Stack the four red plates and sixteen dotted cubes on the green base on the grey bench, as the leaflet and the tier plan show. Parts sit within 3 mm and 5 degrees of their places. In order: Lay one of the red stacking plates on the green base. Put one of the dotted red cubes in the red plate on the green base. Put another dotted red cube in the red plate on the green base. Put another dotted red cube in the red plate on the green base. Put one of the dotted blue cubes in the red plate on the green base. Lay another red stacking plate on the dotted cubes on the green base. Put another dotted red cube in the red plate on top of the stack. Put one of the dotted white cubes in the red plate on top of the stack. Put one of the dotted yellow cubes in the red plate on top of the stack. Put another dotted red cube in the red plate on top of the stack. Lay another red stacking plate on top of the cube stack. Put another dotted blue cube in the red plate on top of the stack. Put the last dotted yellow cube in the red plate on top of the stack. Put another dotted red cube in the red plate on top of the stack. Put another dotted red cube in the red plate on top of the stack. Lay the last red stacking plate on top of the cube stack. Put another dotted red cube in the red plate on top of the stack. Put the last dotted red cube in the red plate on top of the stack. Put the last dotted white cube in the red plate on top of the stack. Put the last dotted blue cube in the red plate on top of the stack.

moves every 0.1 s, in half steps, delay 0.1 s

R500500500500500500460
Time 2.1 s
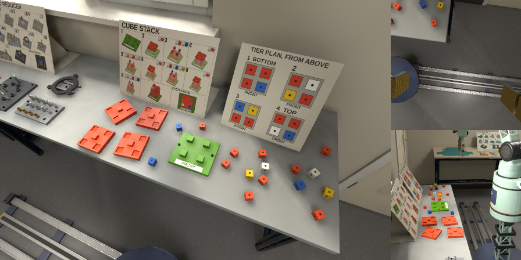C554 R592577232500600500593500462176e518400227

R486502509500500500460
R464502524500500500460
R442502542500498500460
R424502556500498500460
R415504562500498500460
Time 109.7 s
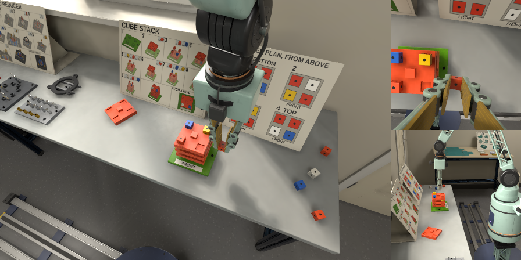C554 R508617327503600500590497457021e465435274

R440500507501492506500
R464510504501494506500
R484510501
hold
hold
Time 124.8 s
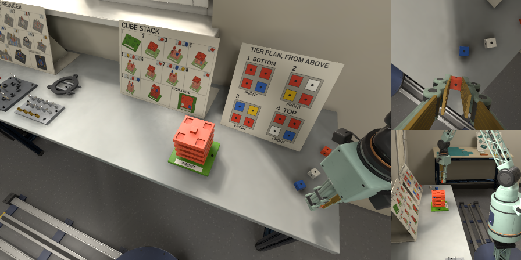C554 R570628291502600500599498514021e508447261

R415468560501514504500
R413472558501516506500
R413476560501516506500
R413476560501516506500
R413476560503516505500
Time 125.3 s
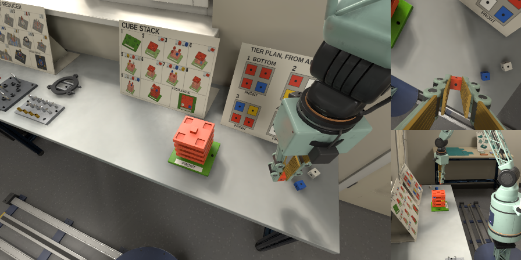C554 R547620308502600499600498499021e489440267

R413476560503514505500
R413476560503514505500
R413476560503516505500
R413474560503516503500
R413474560503516503500
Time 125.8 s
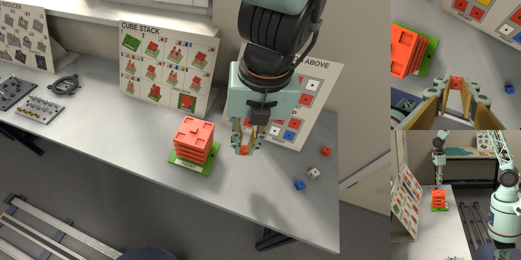C554 R523613324503600499599497484021e473436271

R413476562501516506500
R411476561501516506500
R411478563503514505500
R413480560503514505500
R419490559503514505500
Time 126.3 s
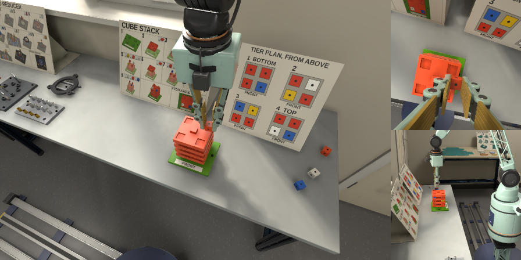C554 R499607341503600499595497470021e459433274

R427502551503514505500
R452518533503510505500
R475526518
R492520508
hold
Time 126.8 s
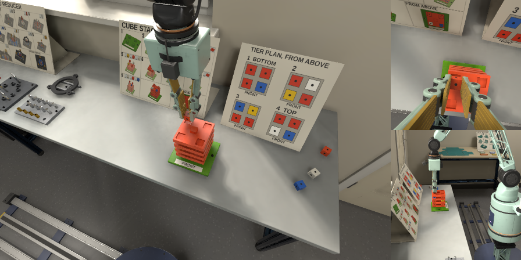C554 R488610349501600500593499463021e456435281

R502500500500500502500
hold
hold
R500508500
R500514500
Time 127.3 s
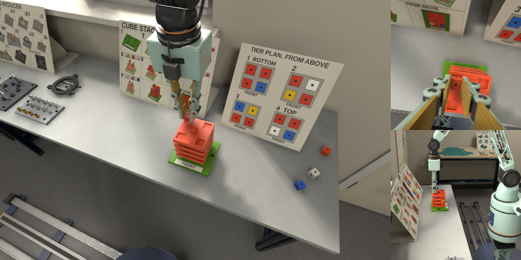C554 R488611349500600500593500463021e457435281

R500516500
R500512498
R500510500
R500506500
hold
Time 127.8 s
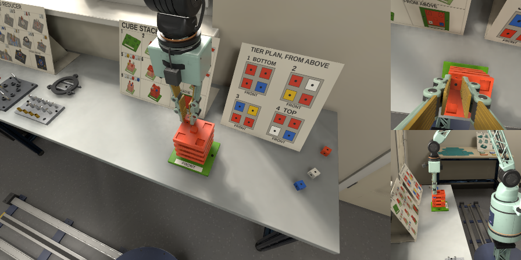C554 R488614349500600500593500463021e458437283

hold
R500500500500500500512
hold
hold
hold
hold
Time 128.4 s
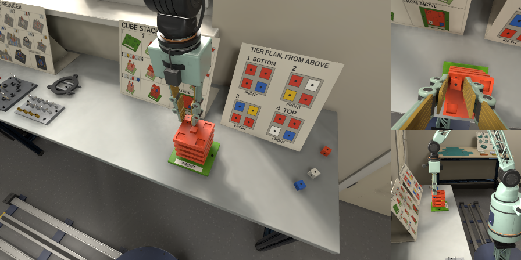C554 R488614349500600500593500463034e458437283

hold
R500496500
R502474500
R508448498500502500500
R532432495500504500500
R560434495500506500503
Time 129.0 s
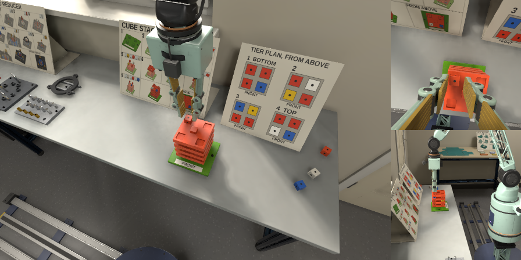C554 R491604349500600500592500461034e456433276

R587462493500508500500
R602492490498510500500
R610516490498510500500
R610522488500510498500
R610524488499510496500
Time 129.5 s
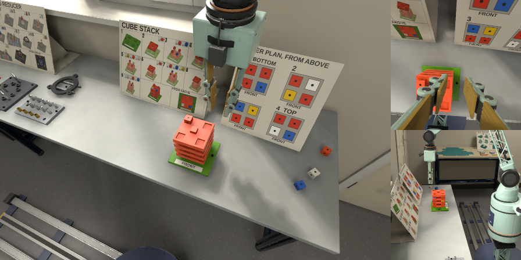C554 R518601346498600501589502454037e469436276

R608526488499510494500
R608526488499510494500
R608524488499512494500
R610524488499512494500
R608526488499510496500
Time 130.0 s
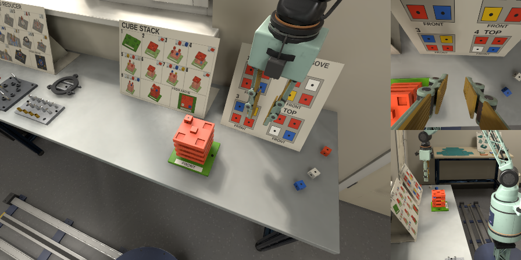C554 R547608342498600500583502445037e487444280

R608526488501510496500
R610526488501510494500
R608524488499510494500
R608526488499510496500
R608526488501510496500
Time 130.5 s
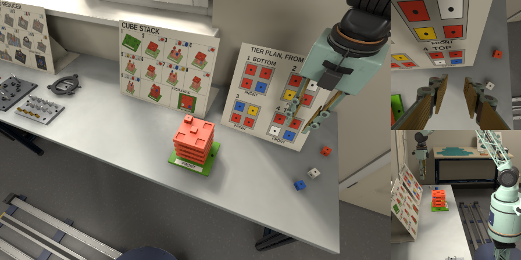C554 R576614339498600500578502437037e506455283

R610528488501510494500
R604538489501510494500
R596552489499510494500
R576566491
R554574494501504496500
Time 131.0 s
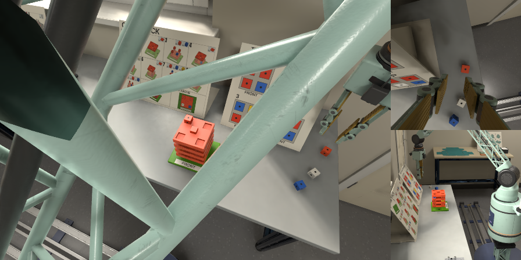C554 R602626336498600499573501431037e525470285

R528566496
R510548498501502494500
R502524500
hold
hold
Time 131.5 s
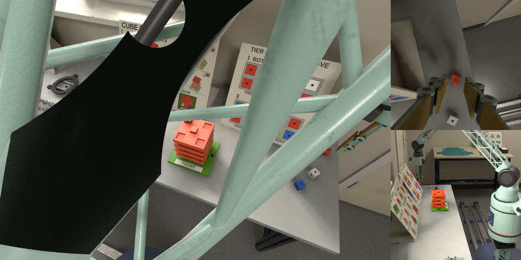C554 R606636336500600500571500430037e530475287

hold
R500516500
R500530500
R500538500
R500532500
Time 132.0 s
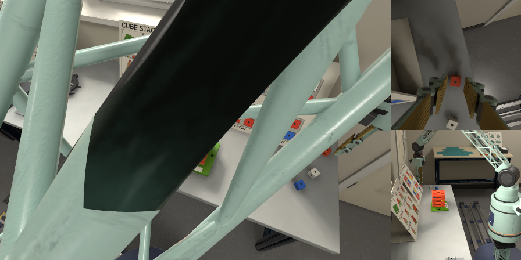C554 R606642335500600500571500430037e532478288

R500520500
R500512500502500500477
hold
R500504500500500500500
hold
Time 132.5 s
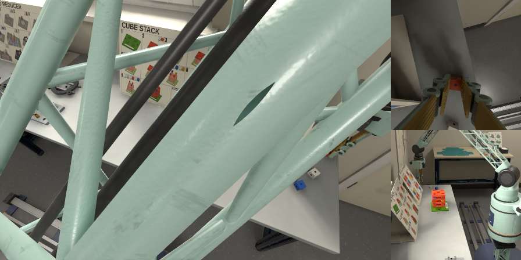C554 R606645336500600500572500430022e533479289

hold
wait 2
R498478500500500500490
R494450499
R478424501500498500500
R460420503500494500500
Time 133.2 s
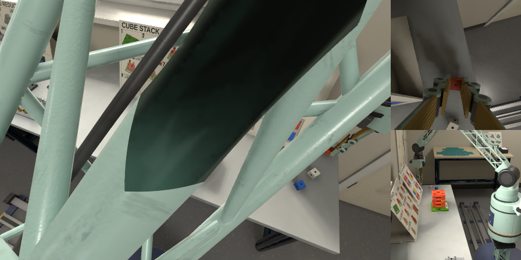C554 R604638335501600500572500430021e528473286

R433430504498492502500
R417446506498492502500
R407462506497490503500
R401470507497488505500
R399476508499490504500
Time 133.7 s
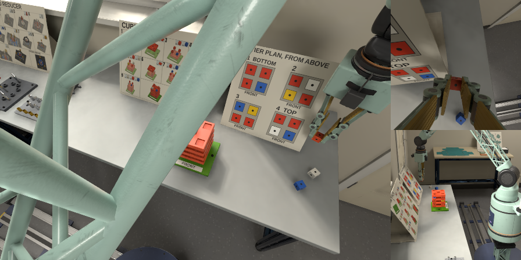C554 R584622337502600500577499436021e510458284

R399478506499490504500
R399478506499488504500
R399476506499488504500
R399476506499490506500
R401478506499490506500
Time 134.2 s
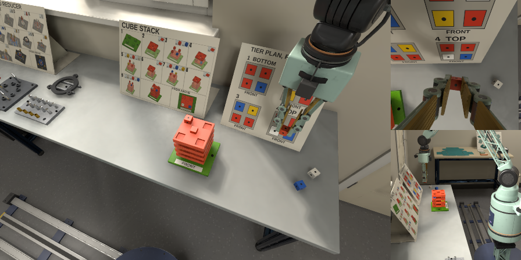C554 R556615339503600500583498445021e491446281

R401478506499488504500
R399478506499488504500
R399478506499490504500
R399478508499490506500
R399478508499488506500
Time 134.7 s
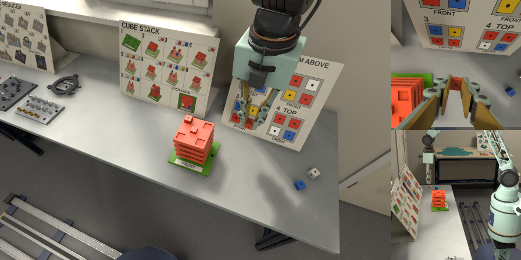C554 R529609341503600500588498453021e474438278

R401484507499488504500
R407494506499490504500
R417506506499492506500
R447518503499494506500
R474526502
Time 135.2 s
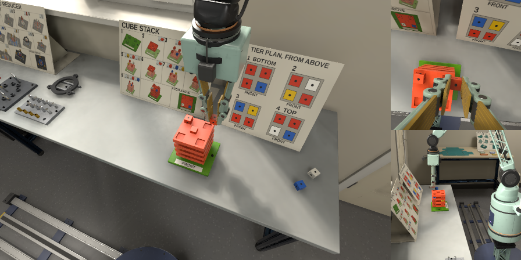C554 R505607343502600500592498462021e462435276

R492520502
hold
hold
hold
R500508500
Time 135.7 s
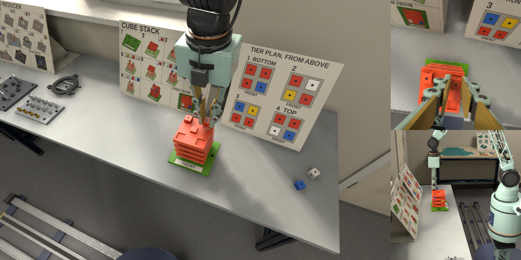C554 R503610344500600500593500462021e463436278

R500516502
R500516502
R500512500
R500508500
R500506500
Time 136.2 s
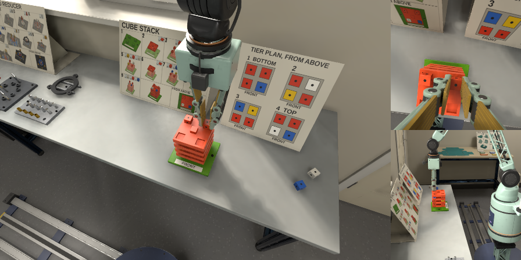C554 R503613344500600500593500462021e465437281

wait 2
R500500500
hold
R500500500500500500513
R500500500
hold
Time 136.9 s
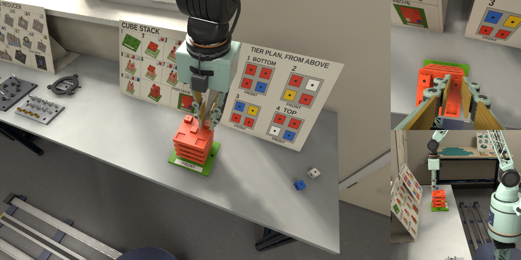C554 R503614344500600500593500462022e465437281

hold
hold
hold
R500496500
R500476500
R506454499
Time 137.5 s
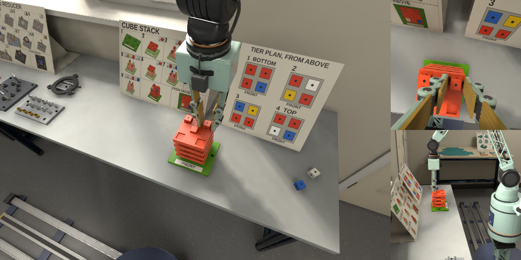C554 R503613344500600500593500462034e464436279

R526440490500506500500
R552442484500512500500
R574472475500518500500
R588508472498520500500
R594532471498522500500
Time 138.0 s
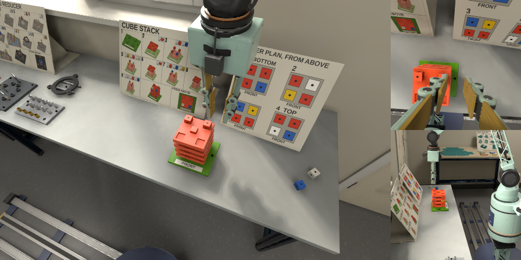C554 R515602340500600501588500453035e468434272

R592538471498522498500
R592542470499522496500
R590542470499522496500
R592540470499522496500
R590542472499522496500
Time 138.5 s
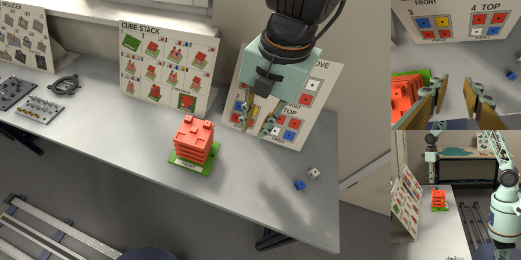C554 R540612331498600501577502436035e486442275

R590542470499522496500
R590542470497520495500
R592542471497520495500
R590542470499522496500
R591542468499522496500
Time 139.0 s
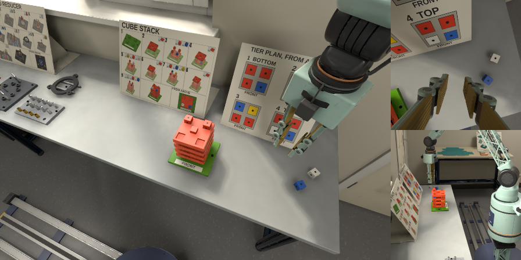C554 R565623324498600500563501422035e505451276

R590542470499522494500
R580544474499520494500
R569540477499516496500
R549534483499510496500
R528528490499506496500
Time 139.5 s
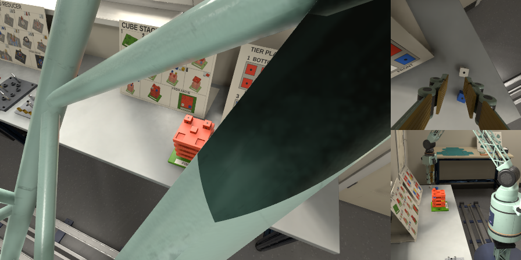C554 R586633316498600500548501412035e521461276

R511516495
hold
R500500498501500496500
hold
hold
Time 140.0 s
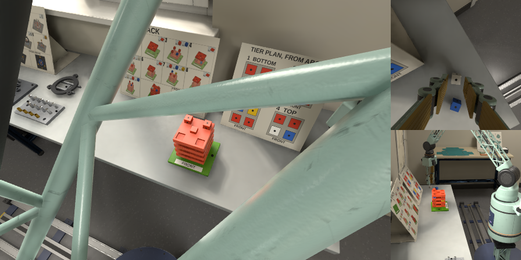C554 R588636315500600500547500412035e522462276

R500516502
R500530500500502500500
R502538500
R500532498
R500522500
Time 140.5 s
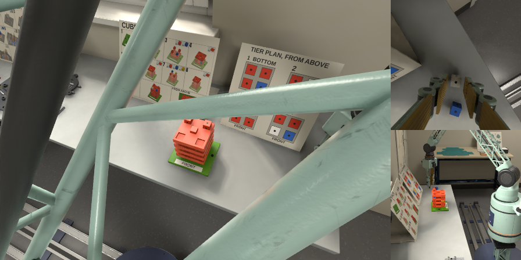C554 R588642315500600500546500411035e525466278

R500510500500500500479
R500504500
R500504500
hold
hold
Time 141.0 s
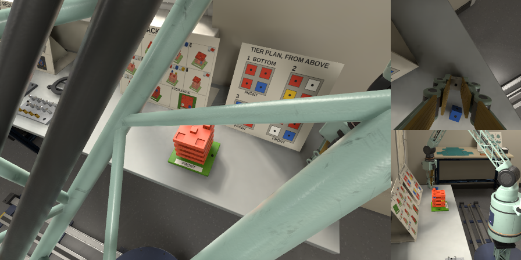C554 R588645315500600500546500411021e526467279

hold
hold
R496476501
R488450503500498500500
R466430505500492500500
R443432509498488500500
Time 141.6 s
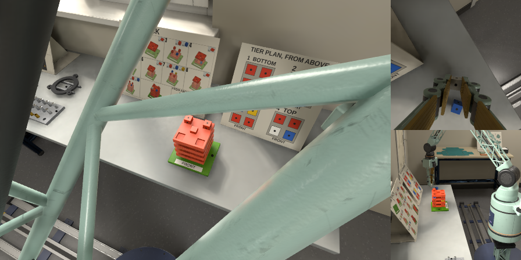C554 R585636316500600501548500412021e519461276

R421440513498486500500
R409454516498484502500
R403468517499480504500
R400472518499480504500
R400474518499482504500
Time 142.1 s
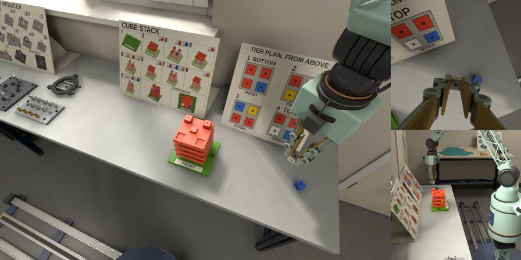C554 R561623320502600500562499421021e499448275

R399474516499480504500
R399476516499480506500
R400476518499482506500
R400476518499482506500
R400474518499480506500
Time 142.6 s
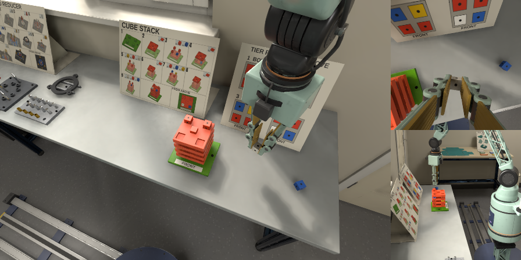C554 R533616325502600500575498433021e480439274

R400474518501480504500
R400474518501480504500
R399476516501480506500
R399476516499480506500
R400476518499482506500
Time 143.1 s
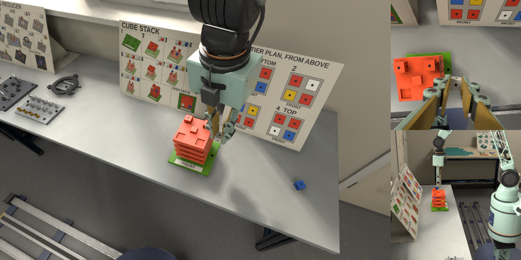C554 R506609330503600500586497449021e462432270

R400480518499482506500
R407492516501482506500
R417504514501484506500
R445518510500490508500
R473524506499494506500
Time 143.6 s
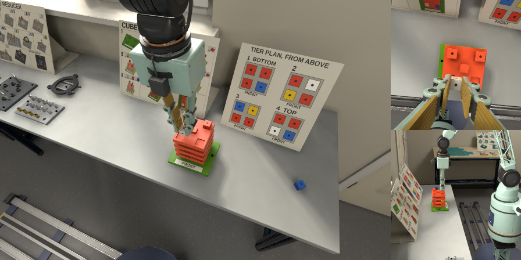C554 R483608334503600500592497461021e451430269

R492518502
R498506500
R502500500502500502500
hold
R500500500
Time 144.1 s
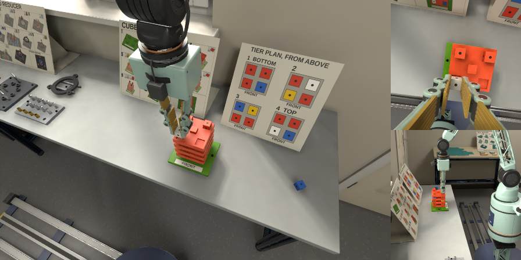C554 R482610335500600500593500463021e452431271

R498502500
R500508500
R502514500
R502516500
R500512500
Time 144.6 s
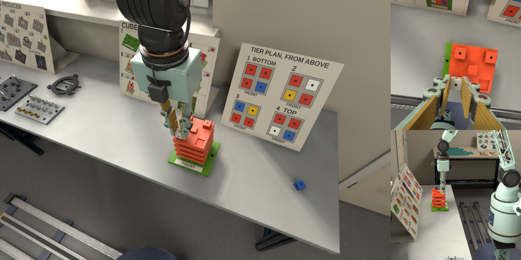C554 R482613335500600500593500463021e453432273

R498508500
R500506500
hold
hold
hold
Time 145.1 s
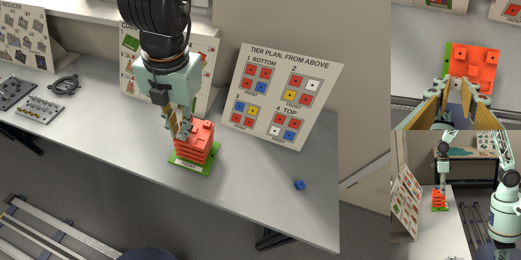C554 R482614335500600500593500463021e454432274

R500500500500500500512
hold
hold
hold
R500486500
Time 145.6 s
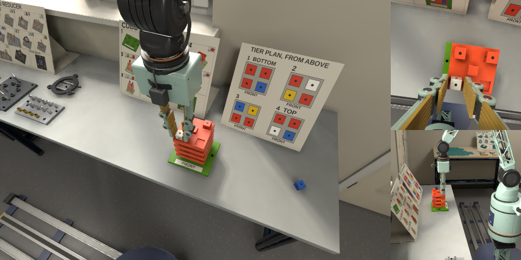C554 R482614335500600500593500463034e454432274

R500462500
R517442494500498500500
R544438486500492500500
R571458480498486500503
R588494472498482500500
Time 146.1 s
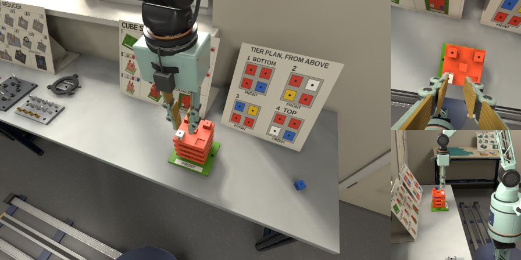C554 R491601332500600501595501468034e452429263

R598524472498480498500
R600536470498480498500
R598540470499482496500
R597542468499482494500
R595540469499480494500
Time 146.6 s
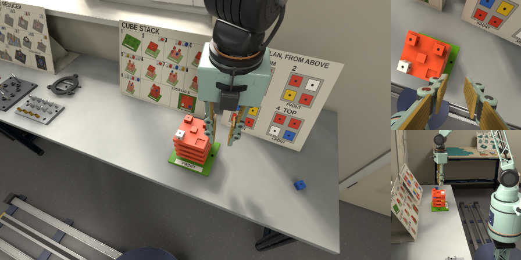C554 R517610324498600501599502486037e470434267

R596540471499480494500
R595540469499482494500
R598540470499482494500
R598542470497482495500
R596540471497480495500
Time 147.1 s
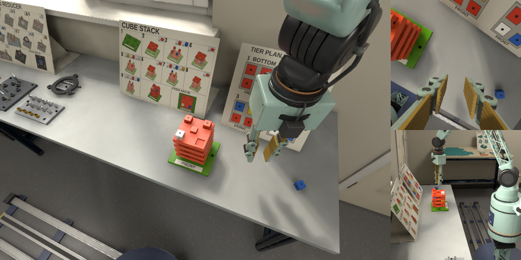C554 R543620316497600501600503504037e490442270

R596542471499480494500
R595542469499482494500
R592542471499482494500
R584542473499484494500
R565538478499488494500
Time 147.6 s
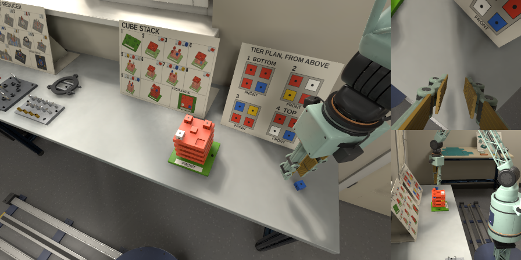C554 R568631308498600500598502522037e510452271

R544532486499492494500
R523522493501496494500
R509512496
hold
hold
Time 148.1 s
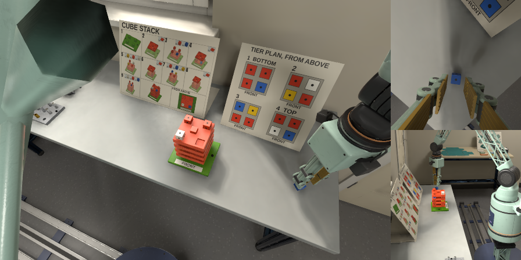C554 R574636305500600501597500526037e515455271

R500514500
R500530500498498500500
R502538502
R500532500
R500522500
